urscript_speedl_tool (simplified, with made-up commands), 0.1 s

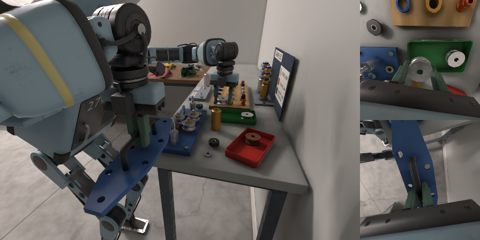R -91 204 322, 1 100 2, 96 0 -29, 12. L 182 288 758, 0 100 -1, 87 0 -49, 50. Base. Camera 374, -2 45 89, 100 4 0

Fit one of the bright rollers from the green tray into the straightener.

right: speedl(in_tool([0.000, 0.000, 0.000, 0.00, 0.00, 0.00]), a=5)
right: rq_move(255)
left: speedl(in_tool([-0.166, -0.167, -0.098, 0.00, -0.01, 1.72]), a=5)
left: rq_move(160)
set_base([0.000, 0.000, 0.00])
